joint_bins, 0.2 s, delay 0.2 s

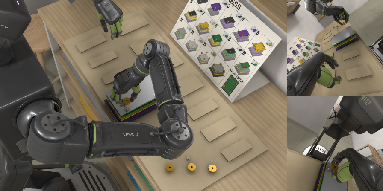R joints 68 23 -77 96 108 -99 -93, 334 -46 127, -1 0 -100, -98 21 1, 17, tips 14 32 123, 24 62 125, 6 65 124, -10 43 56, -22 42 51. L joints 50 66 -54 101 102 -66 -51, 438 268 128, 0 0 -100, -25 97 -1, 30, tips 15 -25 125, 24 -69 126, 6 -70 126, -10 -40 66, -21 -39 60. Torso joints 449. Base. Camera 3 -709 1191, 30 50 -81, 85 -52 0

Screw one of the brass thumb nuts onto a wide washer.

128 128 128 129 127 128 129 4 128 128 128 128 128 128 128 128 128 128 128 128 128 128 128 128 128 128 128 128 128 128 78 128 128 128 128 128 128 128 128 128 128 128 128 128 128 128 128 128 128 128
